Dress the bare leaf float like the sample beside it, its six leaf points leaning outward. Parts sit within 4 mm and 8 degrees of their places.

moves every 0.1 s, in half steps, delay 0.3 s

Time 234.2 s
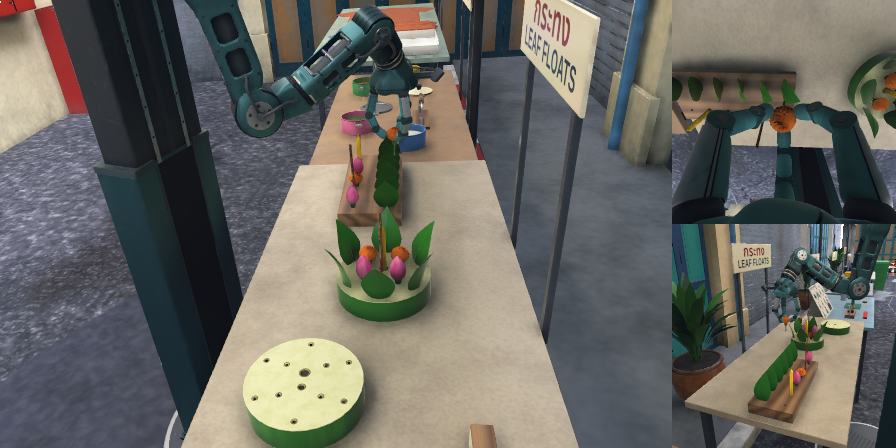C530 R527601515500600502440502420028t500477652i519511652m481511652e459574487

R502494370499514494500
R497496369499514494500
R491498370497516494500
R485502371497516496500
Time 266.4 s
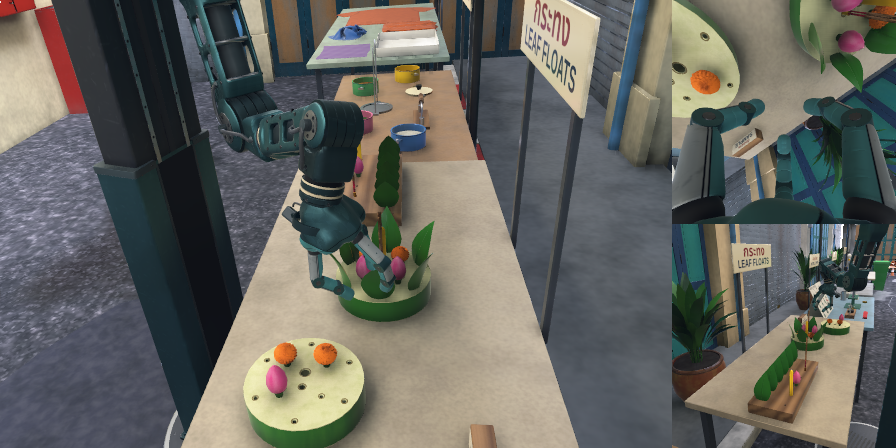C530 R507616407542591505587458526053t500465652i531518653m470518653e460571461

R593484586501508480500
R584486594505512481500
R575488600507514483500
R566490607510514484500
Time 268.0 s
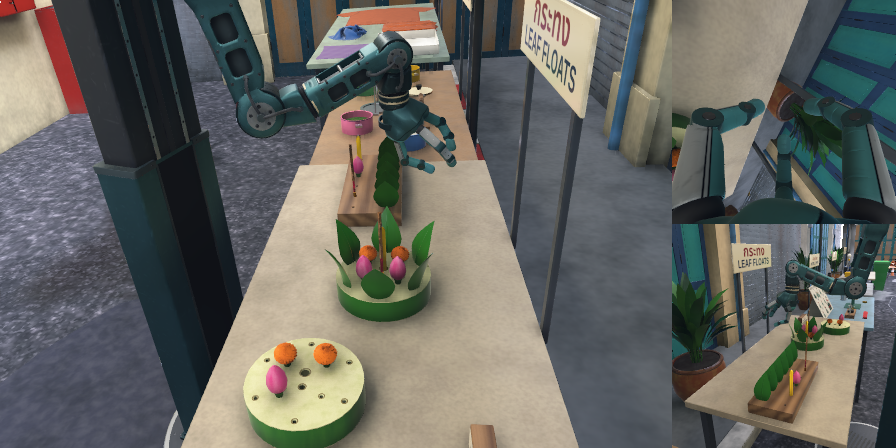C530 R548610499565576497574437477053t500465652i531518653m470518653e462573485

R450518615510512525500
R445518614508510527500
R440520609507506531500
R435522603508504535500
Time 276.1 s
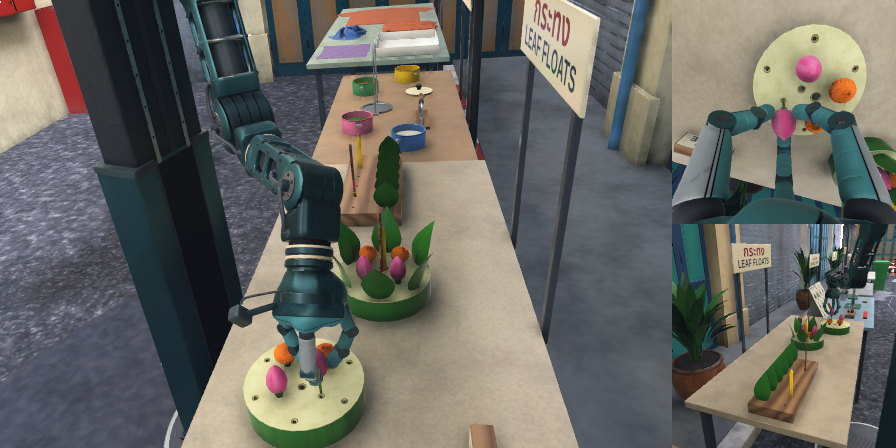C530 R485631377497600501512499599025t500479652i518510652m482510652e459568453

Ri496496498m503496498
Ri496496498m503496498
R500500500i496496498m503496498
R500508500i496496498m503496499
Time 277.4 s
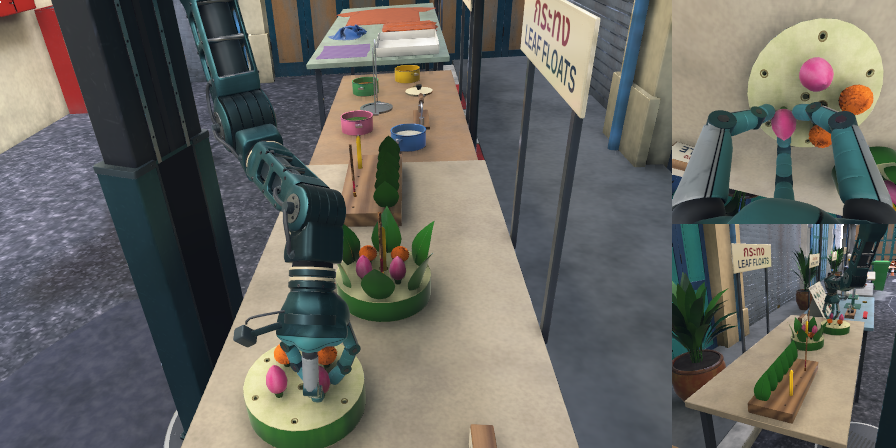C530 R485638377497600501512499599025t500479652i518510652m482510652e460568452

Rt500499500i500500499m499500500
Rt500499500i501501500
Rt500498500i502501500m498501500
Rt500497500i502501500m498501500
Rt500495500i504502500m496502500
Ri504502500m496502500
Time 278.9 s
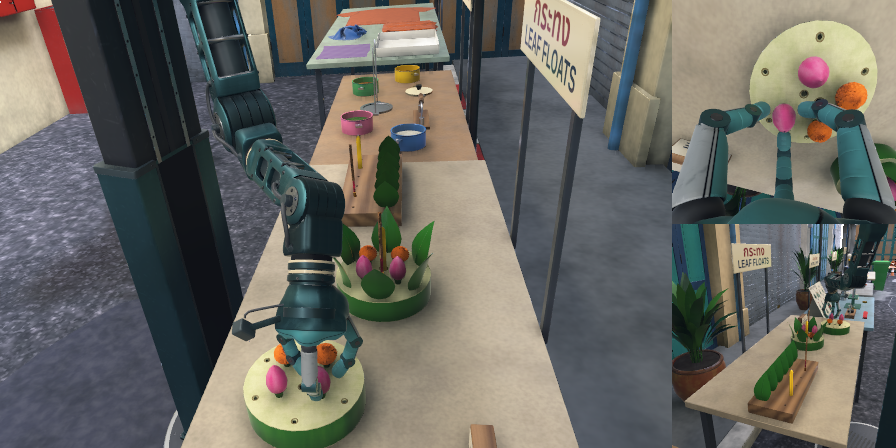C530 R485635377497600501512499599039t500472652i524514652m476514652e460568453

R560464549503486508500
R580466568504482512500
R588468583502480514500
R589470589502480512500
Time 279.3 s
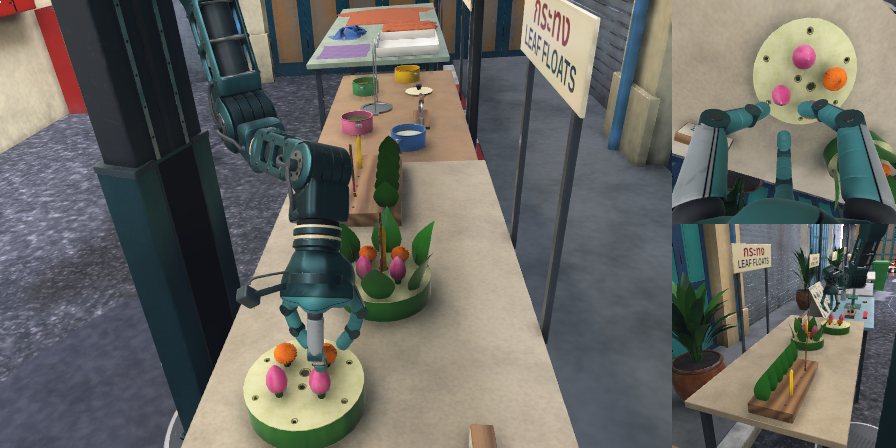C530 R490623381495600502509499600039t500472652i524514652m476514652e462569456

R586476596502480510500
R582478598501480508500
R575482601503480508500
R573484604503480506500
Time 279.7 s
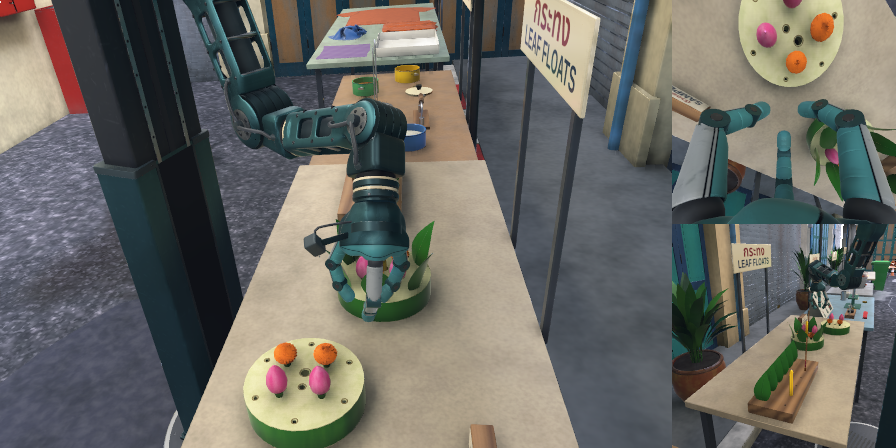C530 R506617397486599501496498600039t500472652i524514652m476514652e467569460

R570488608503480506500
R562492612503482506500
R555494615503482506500
R549494618503482506500
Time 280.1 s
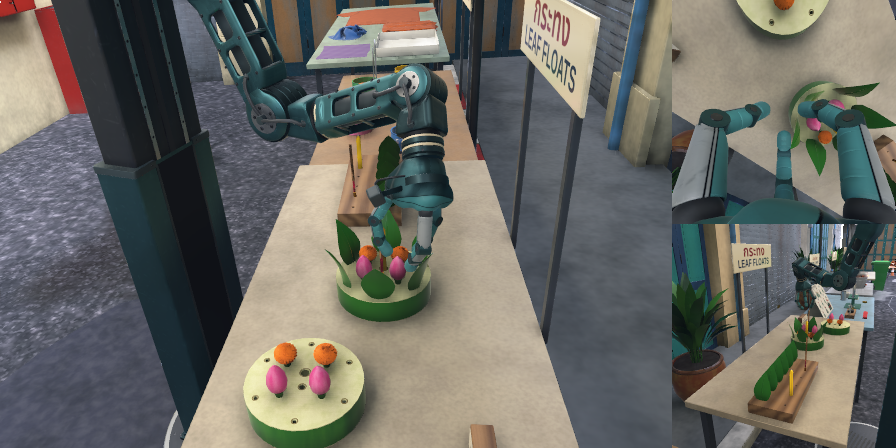C530 R524612421480598499479497598039t500472652i524514652m476514652e475568469

R542498621503484504500
R534500624505484503500
R524502626504486501500
R516502627502486502500
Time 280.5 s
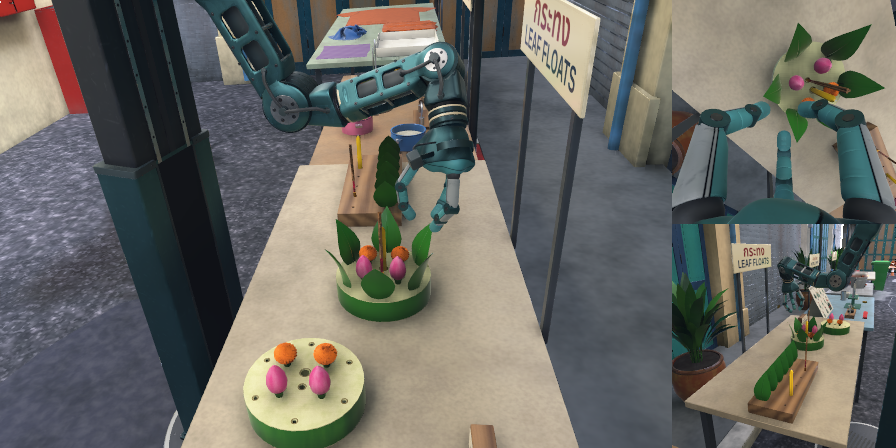C530 R534611443476597497468495595039t500472652i524514652m476514652e479568475

R506502629502486500500
R500502628504488499500
R492504627504488497500
R486506628504488497500
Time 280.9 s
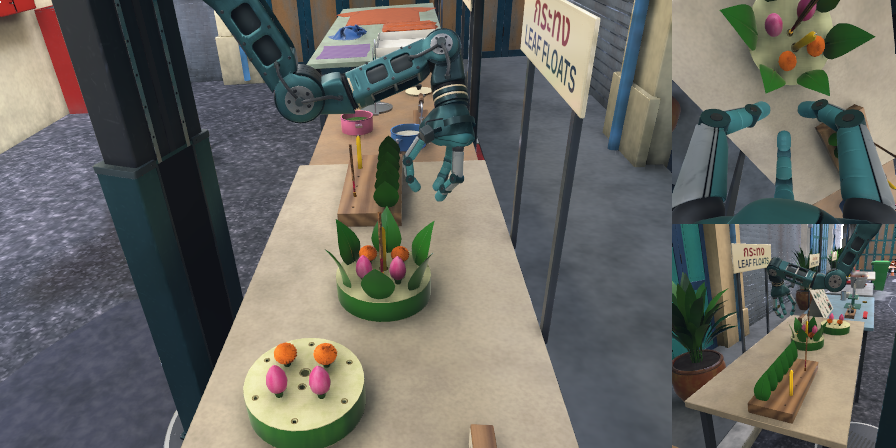C530 R539611473475597495456493590039t500472652i524514652m476514652e481567488

R480506627503490495500
R475504625503492495500
R471506624503492493500
R467506625505492491500
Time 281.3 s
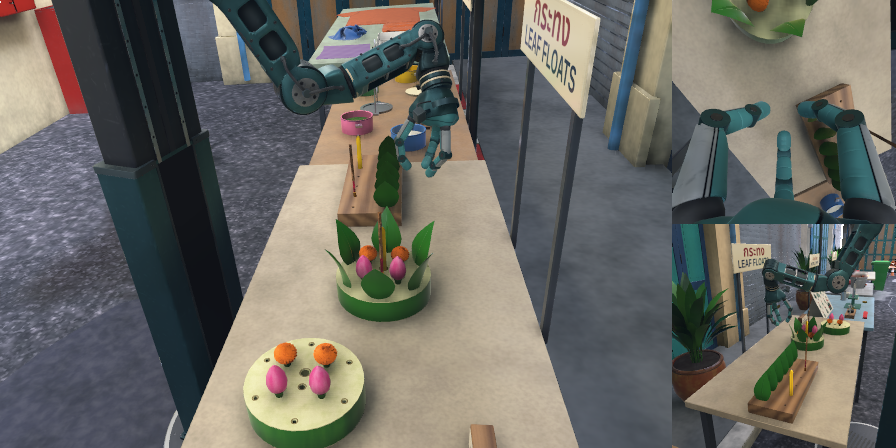C530 R537612501477597494448493585039t500472652i524514652m476514652e480566497

R463506623507492491500
R461506622507494491500
R458506620505494491500
R458506620504494489500
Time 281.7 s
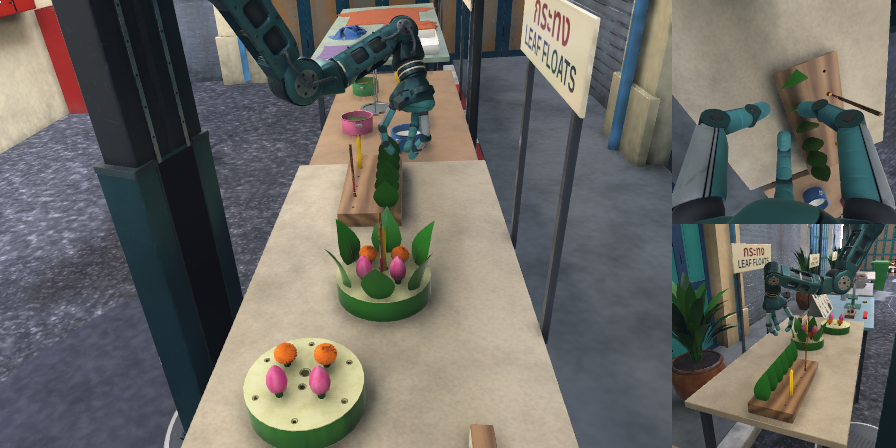C530 R530613527483598495443495582039t500472652i524514652m476514652e476565508

R454506619506494489500
R450508617506494489500
R449510609505494491500
R451514599503494491500
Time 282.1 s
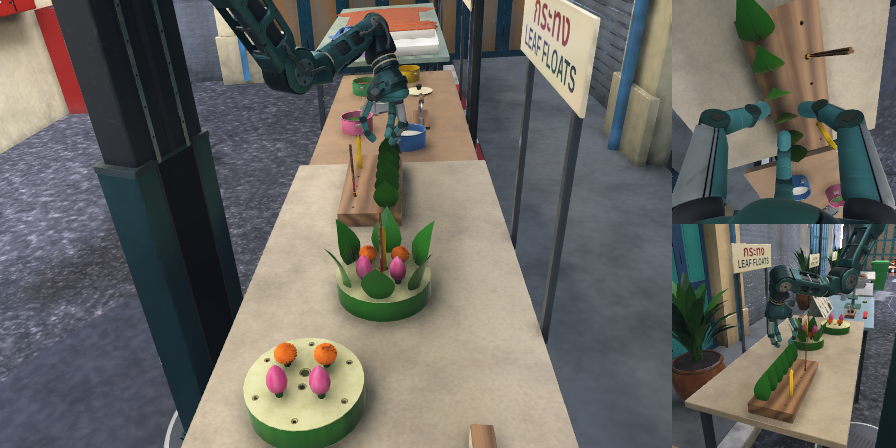C530 R521615553491600497439497579039t500472652i524514652m476514652e473561519

R461518573503494493500
R475520545501496496500
R489514518502498498500
R497506505
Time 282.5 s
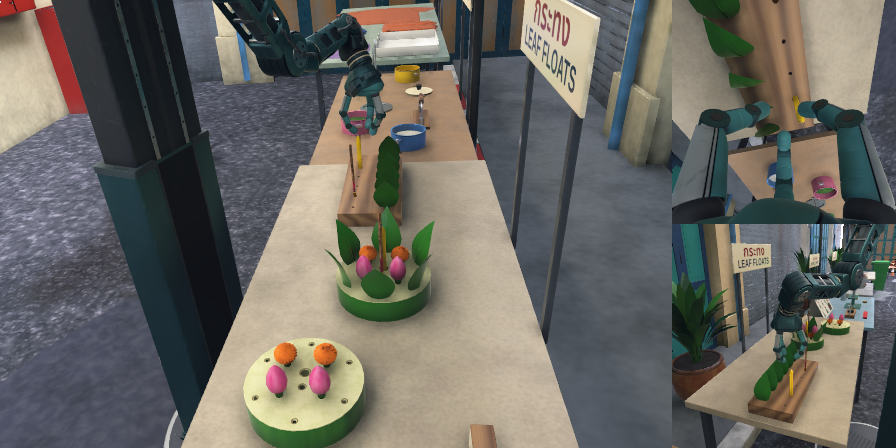C530 R510618576498600499435500576039t500472652i524514652m476514652e469555532

hold
hold
Rt500504500i496498500m504498500
hold
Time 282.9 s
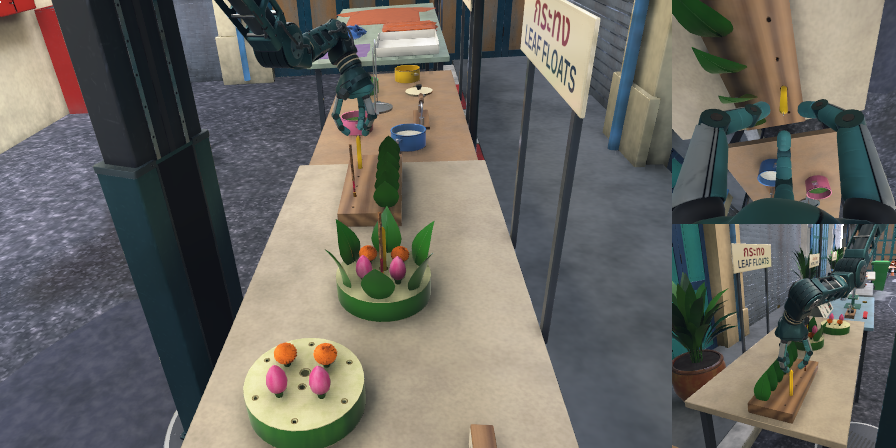C530 R508620579500600500434500575039t500472652i524514652m476514652e468554533

Rt500504500m504498500
Rt500500501i499500500m501499500
Rt500503499i495497498m505497498
Rt500501500i499500500m501499500
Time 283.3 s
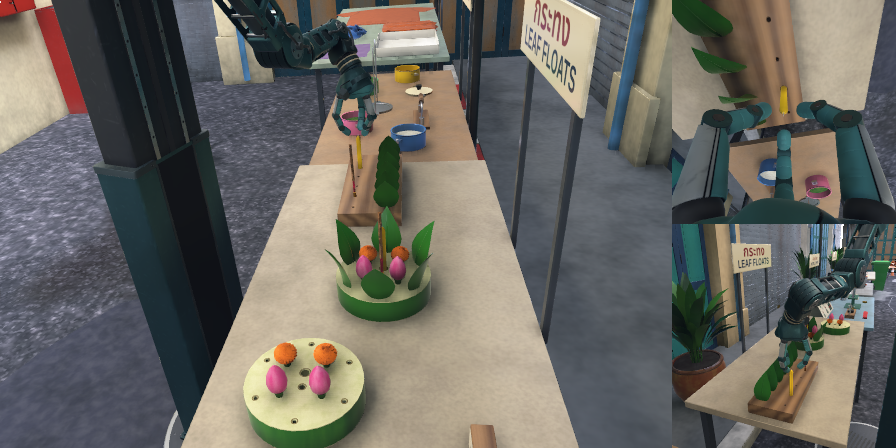C530 R508620579500600500434500575032t500476652i521512652m479512652e468554533

Rt500502499i498499499m502499499
Rt500504499i497498499m504498499
Rt500499500i501501500m499500500
Rt500502499i497499499m503498499
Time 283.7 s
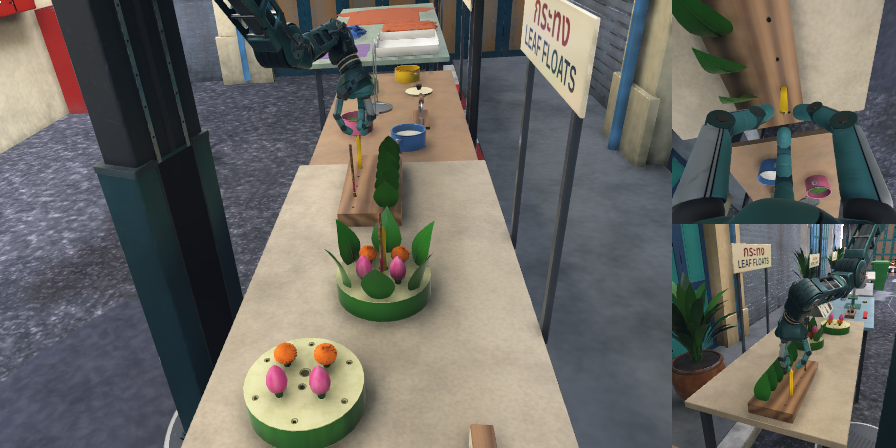C530 R508620579500600500434500575025t500478652i518510651m482510651e468554533

R500504500t500499501i502501501m498501501
R500514500t500501500i499500500m501499500
R500526500t500502499i497498499m503498499
R502536500t500503499
R502538500
R500536500
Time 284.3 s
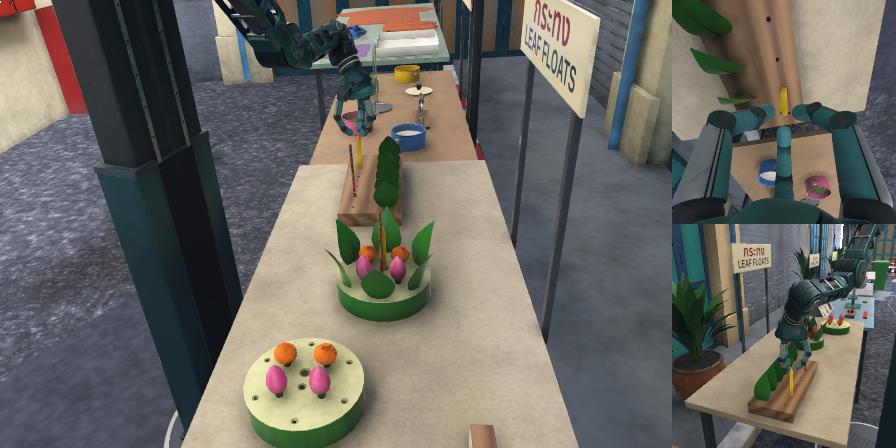C530 R508621579500600500434500575024t500479652i518510651m483510652e469554533

R500530500t500497502i504502502m496503502
R500522500
R500512500
R500506498t500499500
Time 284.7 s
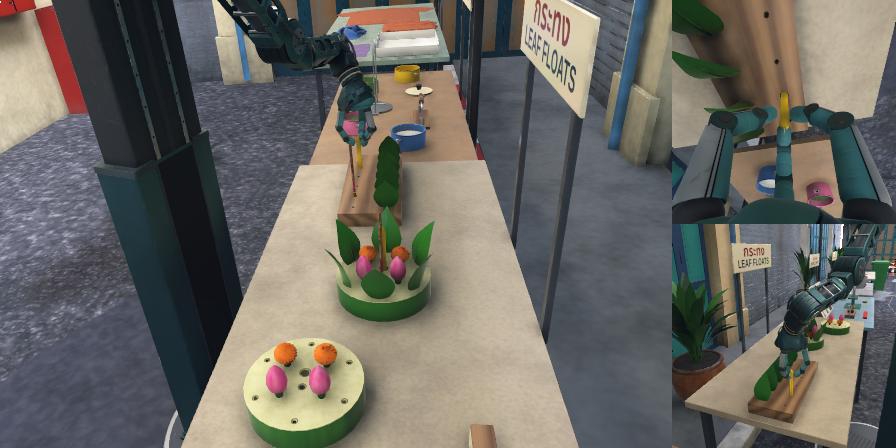C530 R508629579500600500434500575017t500482651i515508650m486508650e470552535

hold
hold
hold
Rt500505500i497498500m504498500
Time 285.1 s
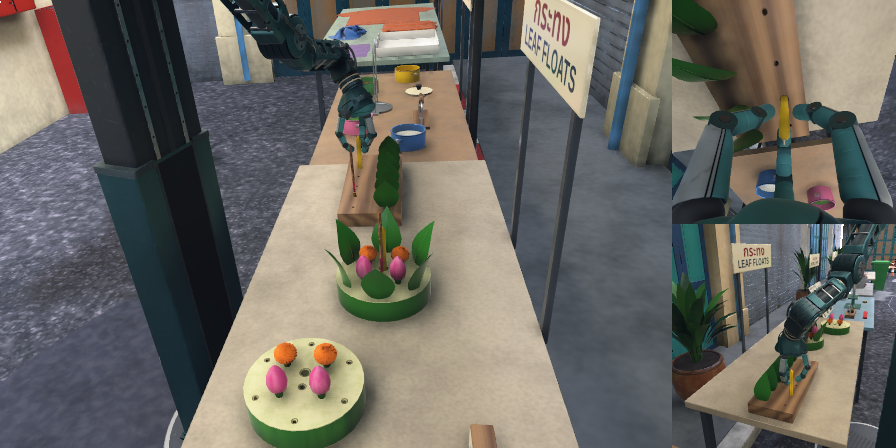C530 R508633579500600500434500575026t500479653i518511652m482510652e470551537

hold
Ri496498500m504498500
Rt500505500i496498500m504498500
Rt500505500i496498500m504498500
Rt500505500i496498500m504498500
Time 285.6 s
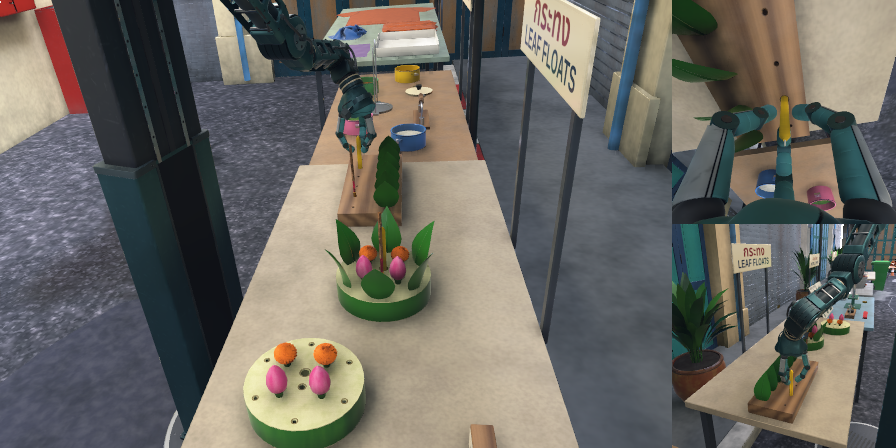C530 R508633579500600500434500575019t500483652i516509652m485509652e470551537

Rt500505500i496498500m504497500
Rt500503500i496498500m502499500
Rt500507496i491495495m510494494
Rt500515490i480489486m520488485
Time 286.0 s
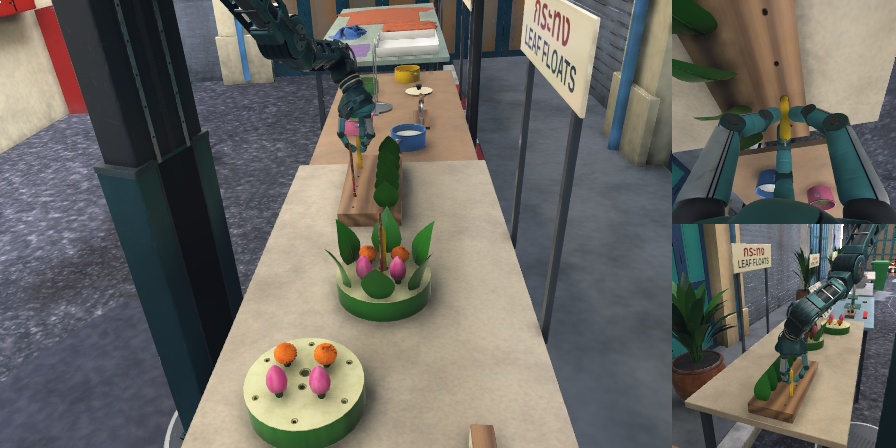C530 R508632579500600500434500575010t500488653i512507653m488507653e470551537

Rt500522485i472484478m529484477
Ri473485479
R500492500t500520487m527485479
R500474500
